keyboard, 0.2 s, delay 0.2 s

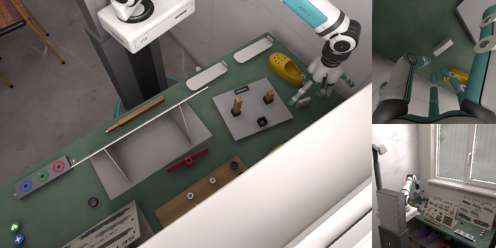R 432 792 537, 8 100 1, -26 1 96, 29, tips 0 -24 146, 112 -36 130, 13 18 148, -13 18 147, -112 -37 130. Camera 867, -4 89 45, 100 5 0

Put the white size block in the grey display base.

> a7 f2 s5 q1 j1 z5
